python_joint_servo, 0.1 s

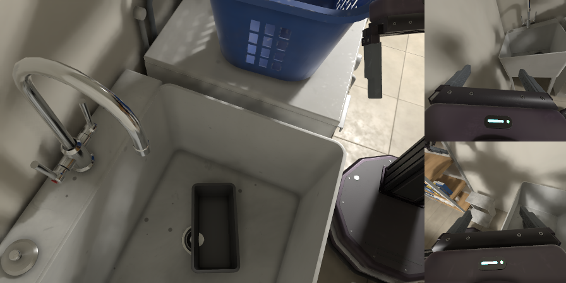R joints 104 144 -64 135 -72 45 -106, 276 -409 623, 69 40 -60, 48 -88 -4, 110. L joints 49 36 -28 106 -61 0 -140, 557 6 613, 35 -88 -32, -89 -21 -41, 110. Torso joints 737. Camera 653 -569 978, -45 -17 -88, -38 92 2
right.servo_j([1.812, 2.516, -1.118, 2.356, -1.248, 0.789, -1.847])
right.gripper.move(0.110)
left.servo_j([0.855, 0.636, -0.488, 1.846, -1.072, 0.008, -2.435])
left.gripper.move(0.110)
torso.move(0.737)

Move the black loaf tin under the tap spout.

right.servo_j([1.811, 2.514, -1.118, 2.355, -1.247, 0.788, -1.844])
right.gripper.move(0.107)
left.servo_j([0.855, 0.638, -0.488, 1.847, -1.074, 0.009, -2.433])
